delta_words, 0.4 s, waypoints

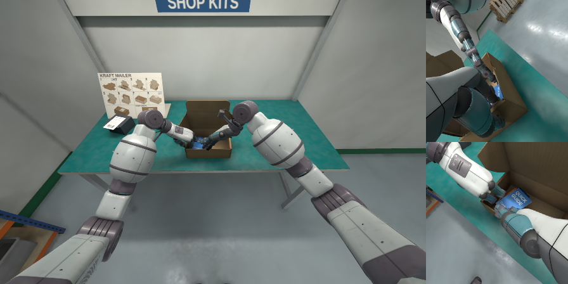R 4 540 387, -26 68 -69, -39 57 72, 35, tips 72 128 92, 38 177 119, 6 190 125. L -139 593 513, 3 96 29, -100 4 -1, 4, tips 22 -42 153, 31 -66 155, 6 -67 154. Base. Head 0 48. Camera 1457, 0 74 67, 100 0 0

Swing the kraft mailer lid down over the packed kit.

R down 21 near 1 tipaway 0 open 1t500500500i500500500m500500500 L up 1 tipaway 0 close 4t504477492i499514494m501509495 B500500500 E500499
